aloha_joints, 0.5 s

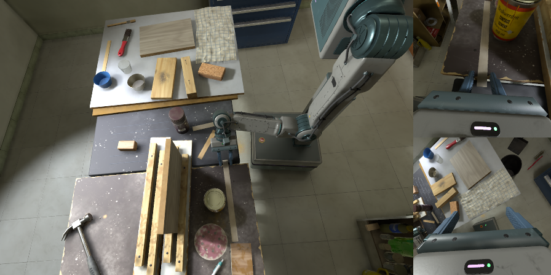R joints 8 110 135 -84 60 66, 438 -382 429, 42 9 -90, -28 -93 -23, 110. L joints 5 9 97 -35 -105 -91, 462 440 19, -11 68 -73, 99 16 0, 36. Torso joints 934. Camera 452 714 959, 10 -39 -92, -99 -7 -8
[0.088, 0.157, 1.692, -0.614, -1.840, -1.587, 0.33, 0.148, 1.920, 2.356, -1.472, 1.055, 1.159, 1.00, 0.934]

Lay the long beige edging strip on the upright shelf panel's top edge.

[0.089, 0.156, 1.672, -0.611, -1.825, -1.576, 0.33, 0.136, 1.939, 2.354, -1.466, 1.034, 1.158, 1.00, 0.934]
